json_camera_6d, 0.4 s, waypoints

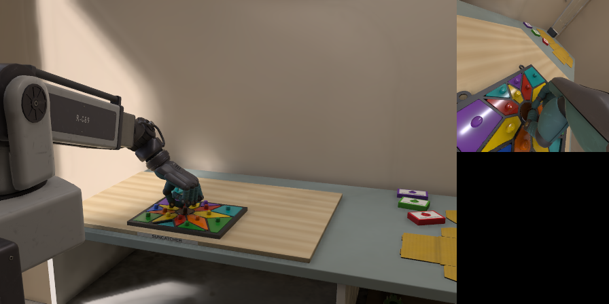R -113 151 1303, 1 97 24, 99 3 -15, 0, tips 18 37 103, 20 55 102, 7 33 77, -8 30 70, -17 31 62. Base. Camera 489, 0 -97 -24
{"arm": {"position": [-0.113, 0.151, 1.303], "rotation": [0.158, -0.240, 0.958, 0.987, 0.033, -0.155], "gripper": 0.000, "thumb": [0.018, 0.037, 0.103], "index": [0.020, 0.055, 0.102], "middle": [0.007, 0.033, 0.077], "ring": [-0.008, 0.030, 0.070], "little": [-0.017, 0.031, 0.062]}, "base": [0.000, 0.000, 0.000]}

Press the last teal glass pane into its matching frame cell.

{"arm": {"position": [-0.118, 0.120, 1.326], "rotation": [0.146, -0.238, 0.960, 0.989, 0.027, -0.144], "gripper": 0.006, "thumb": [0.018, 0.027, 0.105], "index": [0.018, 0.066, 0.105], "middle": [0.006, 0.034, 0.083], "ring": [-0.008, 0.030, 0.074], "little": [-0.018, 0.031, 0.065]}, "base": [0.000, -0.001, 0.000]}
